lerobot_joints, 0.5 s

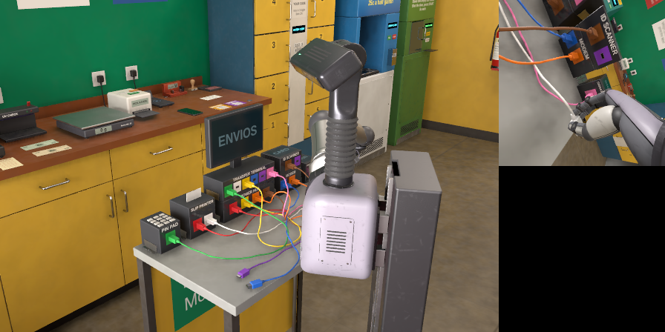R joints 146 65 -101 64 -88 70 55, 73 -729 915, -6 -22 -97, 95 -32 1, 11, tips 13 28 104, 21 49 106, 5 53 105, -8 35 48. Torso joints 741. Base. Camera 21 1026 1617, 20 -91 -36, -98 -22 -1
{"j1.pos": 146.0, "j2.pos": 65.2, "j3.pos": -101.3, "j4.pos": 63.6, "j5.pos": -87.7, "j6.pos": 69.7, "j7.pos": 55.0, "grip.pos": 13, "thumb_x.pos": 12.6, "thumb_y.pos": 27.7, "thumb_z.pos": 104.4, "index_x.pos": 20.5, "index_y.pos": 48.9, "index_z.pos": 105.6, "middle_x.pos": 5.4, "middle_y.pos": 53.1, "middle_z.pos": 105.4, "ring_x.pos": -8.2, "ring_y.pos": 34.8, "ring_z.pos": 47.9, "t1.pos": 741.1, "forward.pos": 0.0, "left.pos": 0.0, "turn_left.pos": 0.0}

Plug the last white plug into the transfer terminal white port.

{"j1.pos": 146.1, "j2.pos": 48.3, "j3.pos": -105.0, "j4.pos": 77.7, "j5.pos": -95.4, "j6.pos": 87.9, "j7.pos": 41.1, "grip.pos": 0, "thumb_x.pos": 14.6, "thumb_y.pos": 46.2, "thumb_z.pos": 97.4, "index_x.pos": 18.4, "index_y.pos": 40.4, "index_z.pos": 102.0, "middle_x.pos": 5.1, "middle_y.pos": 43.5, "middle_z.pos": 101.4, "ring_x.pos": -8.2, "ring_y.pos": 35.3, "ring_z.pos": 47.5, "t1.pos": 742.8, "forward.pos": 0.0, "left.pos": 0.0, "turn_left.pos": 0.0}
